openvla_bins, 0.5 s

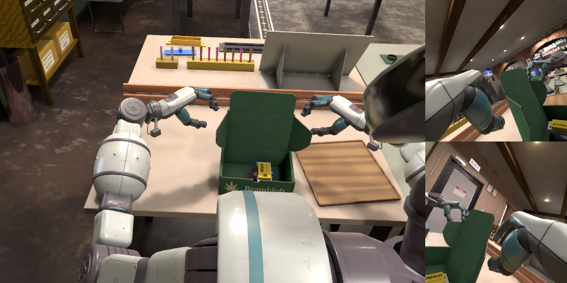R 316 -64 1147, -63 27 72, -41 -91 -1, 43, tips 21 26 153, 30 90 154, 6 90 154. L -17 -87 1163, 66 35 66, -52 85 7, 44, tips 21 -26 153, 30 -90 155, 6 -90 155. Base. Camera 1686, 3 -76 -65

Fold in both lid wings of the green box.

109 135 139 64 134 154 93 128 128 128 128 128 128 128 128 128 147 137 137 61 112 109 95 128 128 128 128 128 128 128 128 128 128 128 128
